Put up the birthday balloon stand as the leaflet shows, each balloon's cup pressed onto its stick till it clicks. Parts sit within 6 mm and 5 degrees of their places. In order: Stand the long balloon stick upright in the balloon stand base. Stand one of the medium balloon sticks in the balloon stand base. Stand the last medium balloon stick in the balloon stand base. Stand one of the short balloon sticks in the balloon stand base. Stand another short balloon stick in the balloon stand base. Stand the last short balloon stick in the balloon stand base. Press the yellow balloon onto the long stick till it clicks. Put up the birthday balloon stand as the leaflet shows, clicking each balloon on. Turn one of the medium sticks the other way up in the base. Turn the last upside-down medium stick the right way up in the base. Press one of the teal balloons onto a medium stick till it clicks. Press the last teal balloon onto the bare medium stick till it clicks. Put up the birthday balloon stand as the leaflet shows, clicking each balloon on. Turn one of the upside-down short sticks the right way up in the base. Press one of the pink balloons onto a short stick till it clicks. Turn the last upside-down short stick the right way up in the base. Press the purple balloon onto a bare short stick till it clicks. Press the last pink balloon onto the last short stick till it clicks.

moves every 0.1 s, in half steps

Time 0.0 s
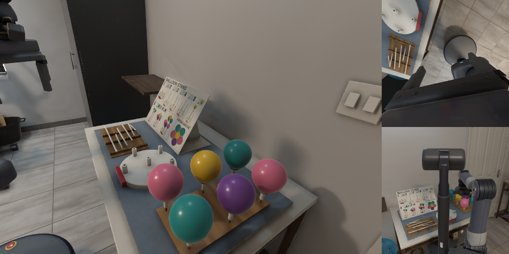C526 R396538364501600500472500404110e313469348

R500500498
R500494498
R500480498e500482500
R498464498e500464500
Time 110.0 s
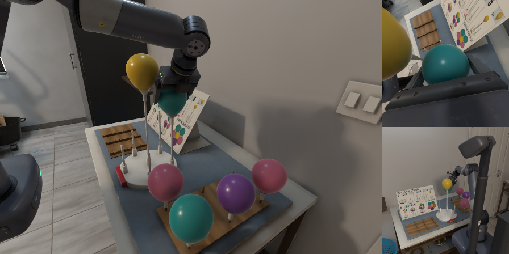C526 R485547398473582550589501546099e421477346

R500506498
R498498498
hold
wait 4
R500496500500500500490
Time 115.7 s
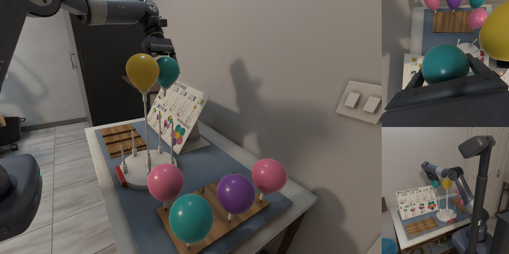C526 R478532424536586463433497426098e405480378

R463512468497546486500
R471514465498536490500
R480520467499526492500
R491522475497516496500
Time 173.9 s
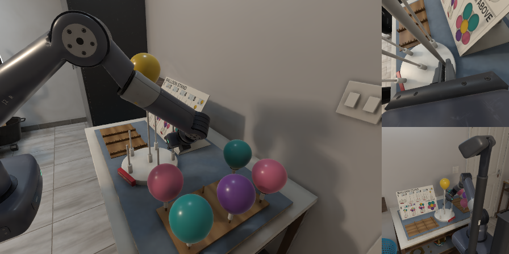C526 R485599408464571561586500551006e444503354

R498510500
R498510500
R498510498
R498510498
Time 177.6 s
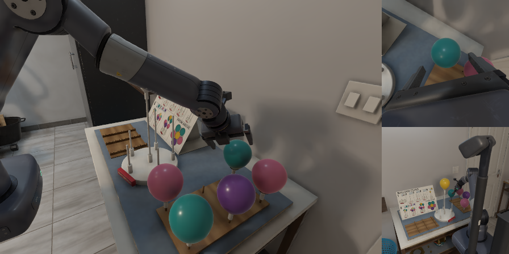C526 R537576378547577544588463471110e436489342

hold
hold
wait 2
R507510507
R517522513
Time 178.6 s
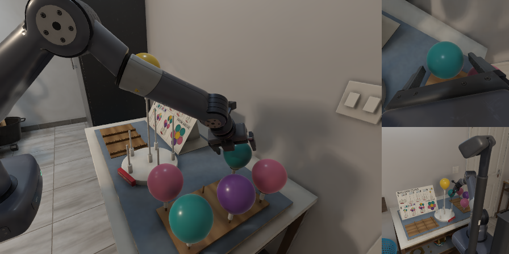C526 R544586384547577543588463471110e443498346

R520534519
R513524516500500498494
R502512510498500490500
R491504506495500483495
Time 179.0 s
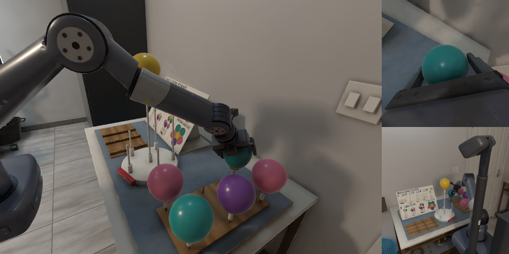C526 R547592388549576543587460471104e446504348

R490496502495500487500
hold
hold
R498498498500500500494
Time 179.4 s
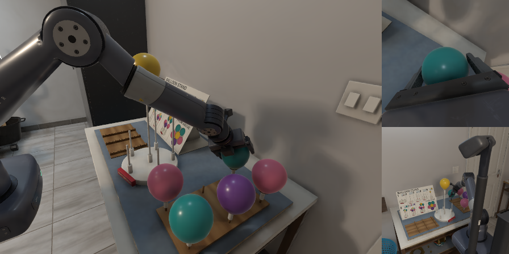C526 R546592388554574541584454472102e445502349

R498498498
R498498498500500500494
hold
hold
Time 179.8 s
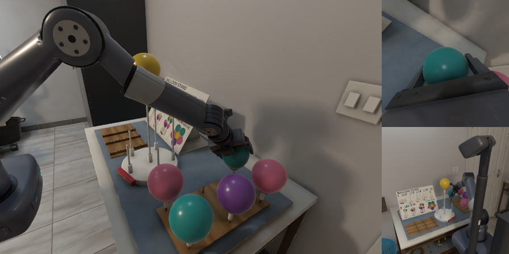C526 R546592388553574541584454472095e445502349

R498498498500500500494
hold
hold
R498480500500500500504
R496460501
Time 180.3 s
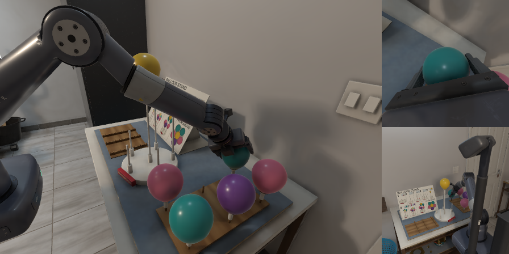C526 R546591388553574541584454472097e445501349

R489440504500494500504
R475430509498486502500
R453422519497472505504
R430418528495458507500
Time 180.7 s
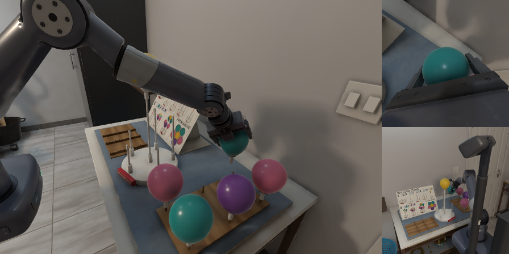C526 R540576390548575546588455482098e439493347

R415416533495450507500
R405414536495444507500
R399416536497442505500
R398418534499442504500
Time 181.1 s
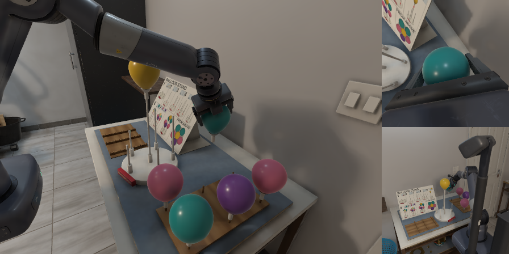C526 R521558398524579557589459519098e429483346

R398420532501442504500
R398422532501440504500
R404430529501444504500
R413440527500452502500
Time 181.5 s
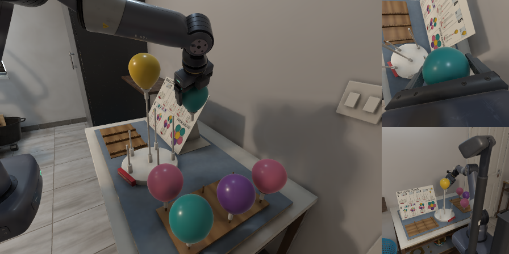C526 R502544404501579561577461551098e422477347

R425450522502458502500
R438464518502466502500
R454482517502474502500
R467496517500482502500
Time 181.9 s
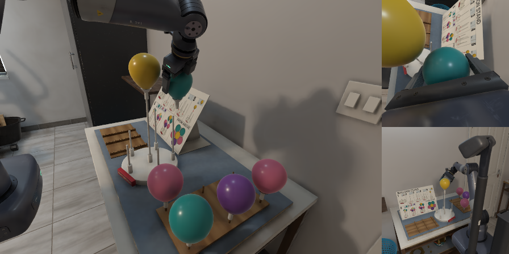C526 R487535409482579559558461571098e418475348

R480510512
R489518508500498500500
R495512505
hold
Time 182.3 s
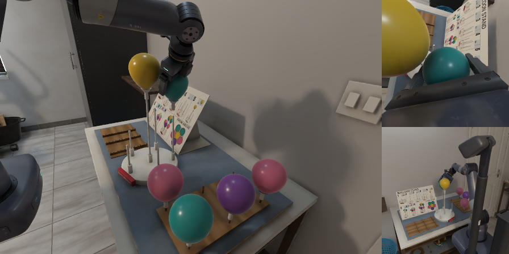C526 R484538411479579558556461573098e418475349

hold
R500500498
hold
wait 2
R497500496
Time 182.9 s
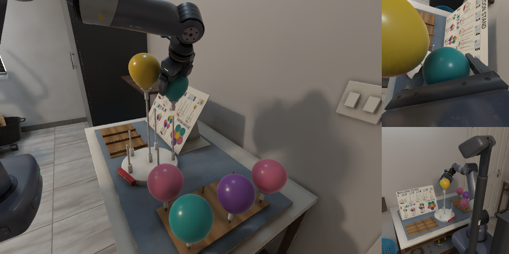C526 R484538412479579558556461573098e418475349

R499504494502500498500
R500506492
R498508490
R498508490500500498500
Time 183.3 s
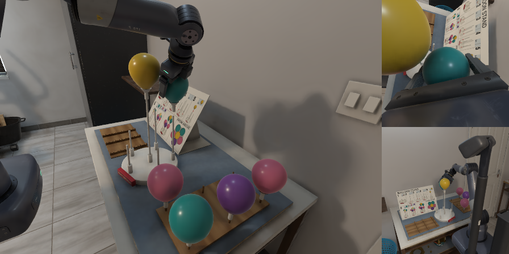C526 R484539410480578559556460573098e418475349

R499508494
R499508496
R500510498
R498510498
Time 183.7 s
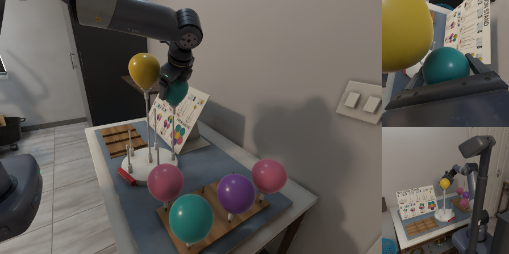C526 R484541410480579558555460573098e418475349

R496508501
R496504503
R496504503
R496504503
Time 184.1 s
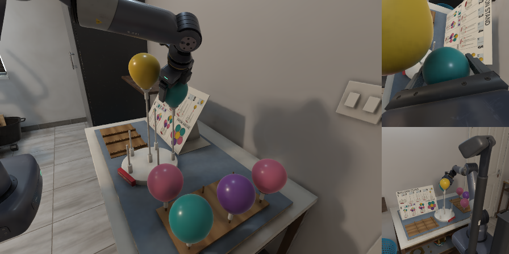C526 R484543410480579558555460573098e418475349

R496504503
R498504500
R499506496
R499508496
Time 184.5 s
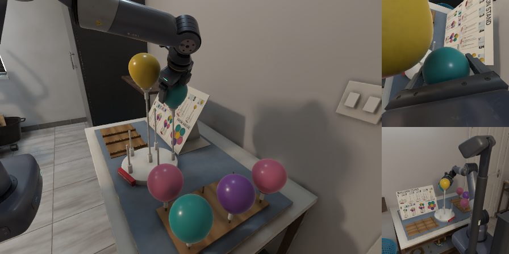C526 R484544411480579558555460573098e418475349

R499510496
R498510498
R498510498
R498508498
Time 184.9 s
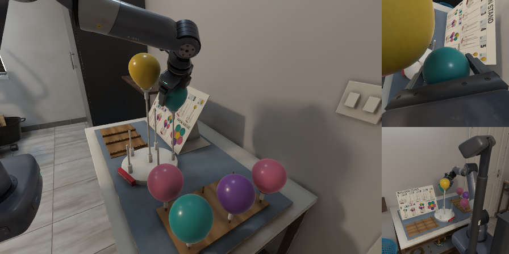C526 R484547410480579558555460573098e419475349

R498498498
hold
hold
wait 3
R500498498502500500492
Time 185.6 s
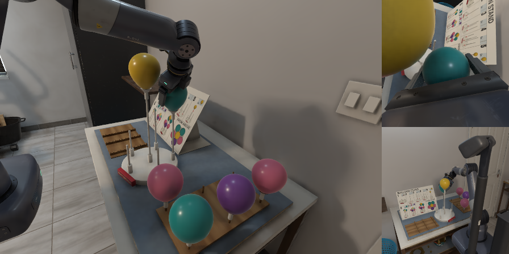C526 R484547410480579558555460573098e419475349

R500496498
hold
hold
R498500498
R498502498
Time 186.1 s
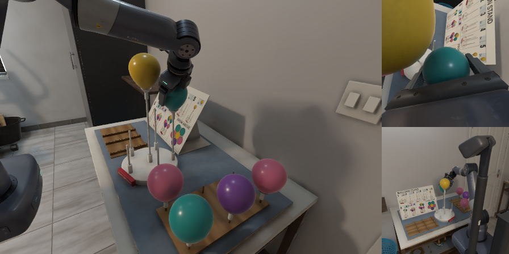C526 R484546410480578559555459573098e419475349

R500504498
R500508498
R498510498
R498512498
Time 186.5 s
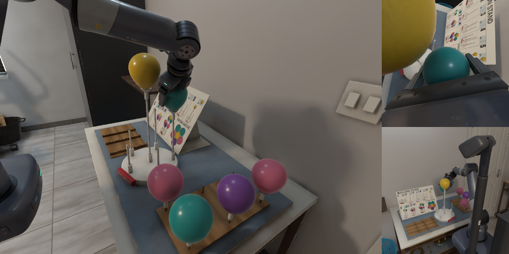C526 R484547410481578559555459573098e419475349

hold
hold
hold
R498514500496500499500
R498518500
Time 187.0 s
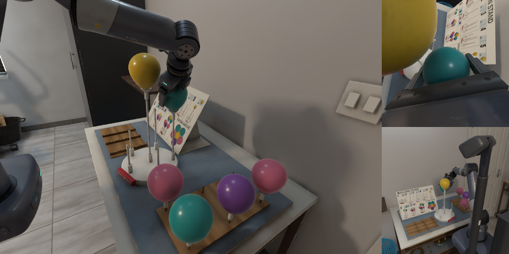C526 R484547410482579559554459573098e419475349

R498520500500500502500
R498520500503500507500
R498520500501500506500
R498522500496500501500
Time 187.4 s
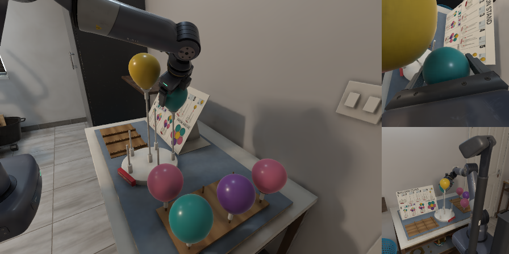C526 R484547410481577560555458572098e419476349

R498522500
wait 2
R498524500
R498526500
R496528501
